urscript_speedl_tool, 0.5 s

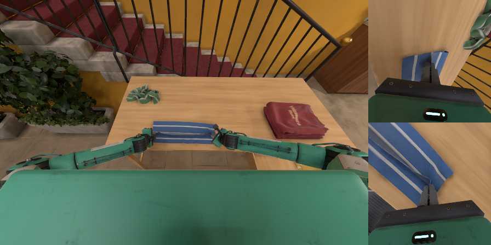R 199 753 374, -22 81 55, 63 -31 71, 2. L -210 748 390, 11 72 69, -1 -69 72, 2. Base. Head 0 57. Camera 1606, 0 84 54, 100 0 0

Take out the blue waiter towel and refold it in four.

speedl(in_tool([-0.004, -0.002, 0.009, -0.10, 0.07, -0.26]), a=5) # right
rq_move(229) # right
speedl(in_tool([0.001, -0.010, 0.005, -0.06, 0.00, 0.00]), a=5) # left
rq_move(216) # left
set_base([0.000, 0.000, 0.000])
set_head([0.00, 0.00])
